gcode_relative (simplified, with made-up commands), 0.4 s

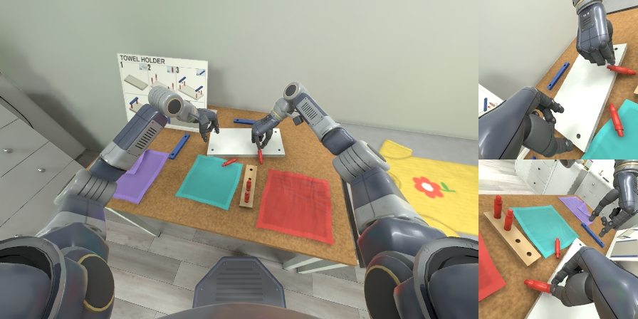R 576 -91 871, -11 -1 -99, -19 98 1, 0, tips 15 40 124, 17 51 125, 6 43 71, -10 40 63, -21 39 57. L 589 115 930, 3 -2 -100, -82 56 -4, 29, tips 14 -14 126, 23 -78 129, 3 -38 101, -10 -40 66, -21 -39 60. Base. Head 0 52. Camera 110 0 1373, 62 0 -79, 0 -100 0

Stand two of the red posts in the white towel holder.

T1 M100 (middle) 0.0 0.1 -1.8
T1 M100 (ring) 0.1 0.9 -1.0
T1 M100 (little) -0.4 1.1 -1.4
T2 G91 G1 X0.0 Y0.0 Z0.0 A0.0 B0.0 C0.0 S71.3
T2 M100 (thumb) 0.1 9.9 -1.7
T2 M100 (index) -3.2 -7.2 -1.7
T2 M100 (middle) 0.7 -4.0 -11.2
